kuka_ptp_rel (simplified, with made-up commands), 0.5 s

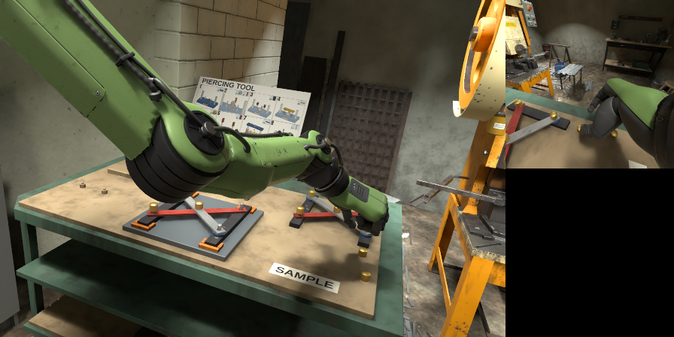R joints 11 44 67 -53 102, 512 -622 91, 49 -9 -87, -3 -100 9, 16, tips 15 25 124, 15 69 126, 7 43 74, -10 40 66. Torso joints 839. Base. Camera -203 -604 427, 90 29 -34, 34 -94 10

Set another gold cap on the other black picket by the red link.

PTP_REL {A1 1.12, A2 -0.56, A3 -1.54, A4 0.36, A5 -0.33}
GRIP(16.2)
SET_base({forward 0.0, left 0.0, turn_left 0.19})
